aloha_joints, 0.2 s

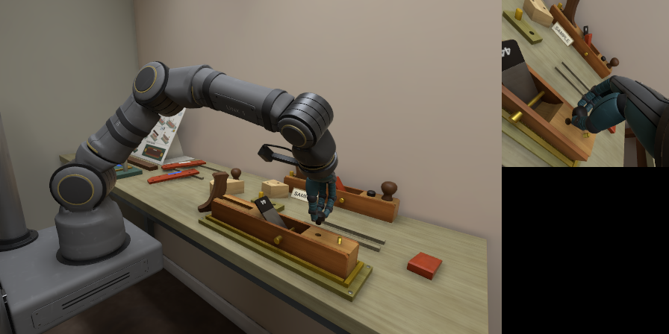R joints 37 36 -48 78 64 77 -93, 330 -419 111, 0 0 -100, 100 -1 0, 17, tips 13 25 104, 18 54 105, 3 55 105. Torso joints 499. Base. Camera -122 -622 335, 74 62 -27, 65 -76 3
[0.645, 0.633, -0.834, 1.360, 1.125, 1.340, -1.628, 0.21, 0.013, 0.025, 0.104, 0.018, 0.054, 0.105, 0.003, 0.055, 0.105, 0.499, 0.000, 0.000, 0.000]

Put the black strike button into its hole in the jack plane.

[0.665, 0.659, -0.825, 1.366, 1.145, 1.327, -1.662, 0.03, 0.014, 0.037, 0.101, 0.017, 0.046, 0.103, 0.004, 0.049, 0.103, 0.499, 0.000, 0.000, 0.000]
